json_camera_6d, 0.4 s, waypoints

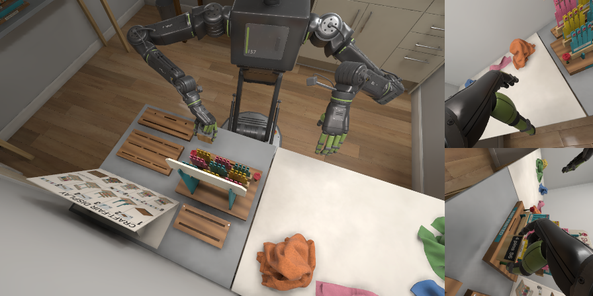R -79 -53 894, -19 86 48, 93 31 -20, 43, tips 15 8 125, 15 88 126, 7 45 63, -10 42 56, -22 41 51. L 346 -39 731, 4 46 89, 21 -87 45, 96, tips 15 12 123, 21 -106 124, 4 -106 125, -13 -107 122, -28 -104 102. Base. Camera 876, -3 -47 -88
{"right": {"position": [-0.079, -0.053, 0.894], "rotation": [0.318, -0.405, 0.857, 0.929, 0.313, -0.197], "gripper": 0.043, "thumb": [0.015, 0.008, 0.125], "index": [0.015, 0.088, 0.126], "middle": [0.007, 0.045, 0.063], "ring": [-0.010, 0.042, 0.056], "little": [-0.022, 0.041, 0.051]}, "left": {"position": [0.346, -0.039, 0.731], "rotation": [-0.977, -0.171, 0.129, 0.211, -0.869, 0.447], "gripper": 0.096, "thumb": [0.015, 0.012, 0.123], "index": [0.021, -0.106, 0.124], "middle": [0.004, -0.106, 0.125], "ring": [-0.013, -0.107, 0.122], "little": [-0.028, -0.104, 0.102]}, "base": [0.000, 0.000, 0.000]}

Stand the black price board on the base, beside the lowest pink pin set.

{"right": {"position": [-0.006, 0.007, 0.866], "rotation": [0.321, -0.402, 0.858, 0.928, 0.314, -0.200], "gripper": 0.028, "thumb": [0.016, 0.019, 0.124], "index": [0.016, 0.076, 0.126], "middle": [0.007, 0.044, 0.063], "ring": [-0.010, 0.042, 0.056], "little": [-0.021, 0.041, 0.052]}, "left": {"position": [0.346, -0.039, 0.731], "rotation": [-0.977, -0.171, 0.129, 0.211, -0.869, 0.447], "gripper": 0.096, "thumb": [0.015, 0.012, 0.123], "index": [0.021, -0.106, 0.124], "middle": [0.004, -0.106, 0.125], "ring": [-0.013, -0.107, 0.122], "little": [-0.028, -0.104, 0.102]}, "base": [0.000, 0.000, 0.000]}
